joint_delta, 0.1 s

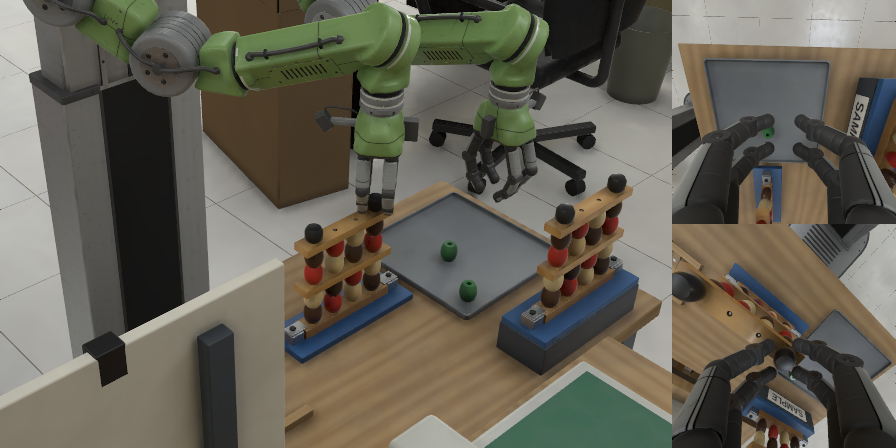R joints -34 6 41 62 126 140 28, 471 62 190, 0 0 -100, -66 75 0, 18, tips 18 -17 147, 18 17 146, -18 16 146, -18 -17 146. L joints 12 9 18 81 52 -137 -140, 509 293 139, 0 0 -100, 100 1 0, 22, tips 19 19 147, 18 -19 146, -18 -19 147, -18 19 146. Torso joints 848. Base. Camera 1361 -853 1019, -60 57 -57, 67 74 3

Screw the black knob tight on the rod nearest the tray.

R500482546460516479216499t500500500i500499501m500500500r500500500 L500500500500500500500499t500499500i500501500m500500500r500499500 B500500500
